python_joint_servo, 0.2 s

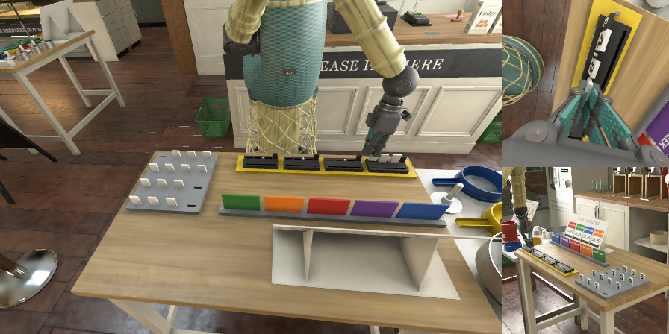R joints 137 -16 42 99 -39 -44 168, 629 223 869, 11 -9 -99, 98 -13 12, 5. Torso joints 544. Base. Camera 1239 -171 1408, -72 -2 -69, 2 100 -6
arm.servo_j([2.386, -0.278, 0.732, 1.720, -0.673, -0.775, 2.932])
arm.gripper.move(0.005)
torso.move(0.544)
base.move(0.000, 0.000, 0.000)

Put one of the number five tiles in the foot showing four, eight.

arm.servo_j([2.382, -0.285, 0.727, 1.720, -0.674, -0.767, 2.934])
arm.gripper.move(0.000)
